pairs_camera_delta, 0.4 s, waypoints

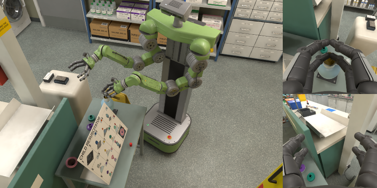R -447 -143 1520, -74 64 -21, -64 -57 51, 108, tips 18 -62 146, 18 62 147, -18 62 147, -18 -62 147. L -252 -7 1553, -86 37 35, -5 -74 67, 0, tips 19 6 147, 18 -7 147, -18 -7 147, -18 7 147. Base. Camera 1392, 0 -67 -74

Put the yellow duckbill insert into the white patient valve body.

R: position x=+0 y=+1 z=+0 grip=+1 thumb thumb_x=+1 thumb_y=+0 thumb_z=+0 index index_x=+0 index_y=-1 index_z=+0 middle middle_x=+0 middle_y=+0 middle_z=+0 ring ring_x=+0 ring_y=+0 ring_z=+0 | L: position x=+0 y=-3 z=-4 rotation rx=+0.1 ry=+0.2 rz=-0.1 grip=+29 thumb thumb_x=+0 thumb_y=+16 thumb_z=-1 index index_x=+0 index_y=-15 index_z=-1 middle middle_x=+0 middle_y=-18 middle_z=-1 ring ring_x=+0 ring_y=+17 ring_z=-1 | base forward=+0 left=+0 turn_left=+0.0
